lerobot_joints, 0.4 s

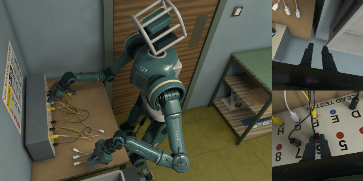R joints 31 10 -21 91 5 -78 21, 617 -174 140, 66 -1 -76, 0 100 -1, 12. L joints -2 52 -7 128 30 -71 36, 452 318 163, 68 0 -73, 0 100 0, 22. Torso joints 461. Base. Camera 482 844 1176, -28 -66 -70, -94 32 8
{"right_j1.pos": 30.8, "right_j2.pos": 9.8, "right_j3.pos": -20.9, "right_j4.pos": 90.6, "right_j5.pos": 5.1, "right_j6.pos": -77.9, "right_j7.pos": 21.0, "right_grip.pos": 11, "left_j1.pos": -1.6, "left_j2.pos": 52.2, "left_j3.pos": -7.5, "left_j4.pos": 128.2, "left_j5.pos": 29.9, "left_j6.pos": -70.5, "left_j7.pos": 35.7, "left_grip.pos": 20, "t1.pos": 460.6, "forward.pos": 0.0, "left.pos": 0.0, "turn_left.pos": 0.0}

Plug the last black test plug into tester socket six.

{"right_j1.pos": 32.3, "right_j2.pos": 9.3, "right_j3.pos": -20.8, "right_j4.pos": 86.9, "right_j5.pos": 5.1, "right_j6.pos": -74.3, "right_j7.pos": 20.6, "right_grip.pos": 0, "left_j1.pos": -1.0, "left_j2.pos": 52.0, "left_j3.pos": -8.0, "left_j4.pos": 127.5, "left_j5.pos": 30.0, "left_j6.pos": -70.6, "left_j7.pos": 35.4, "left_grip.pos": 20, "t1.pos": 460.5, "forward.pos": -0.1, "left.pos": 0.0, "turn_left.pos": 0.0}
